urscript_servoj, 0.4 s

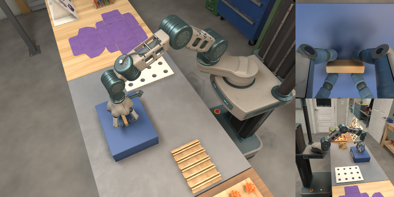R joints 38 -52 44 71 1 64 -37, 662 6 103, 1 0 -100, 65 76 0, 45, tips 0 -32 157, 32 0 157, 0 32 157, -32 0 157. Torso joints 580. Base. Camera 662 509 931, -14 -56 -82, -94 33 -7
servoj([0.6710, -0.9020, 0.7693, 1.2434, 0.0092, 1.1223, -0.6389])
rq_move(183)
set_thumb([0.000, -0.032, 0.157])
set_index([0.032, 0.000, 0.157])
set_middle([0.000, 0.032, 0.157])
set_ring([-0.032, 0.000, 0.157])
set_torso([0.580])
set_base([0.000, 0.000, 0.0000])

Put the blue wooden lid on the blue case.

servoj([0.6585, -0.8866, 0.7106, 1.2293, 0.0105, 1.1942, -0.6431])
rq_move(144)
set_thumb([0.000, -0.045, 0.158])
set_index([0.044, 0.000, 0.158])
set_middle([0.000, 0.044, 0.158])
set_ring([-0.045, 0.000, 0.158])
set_base([0.000, 0.000, 0.0003])
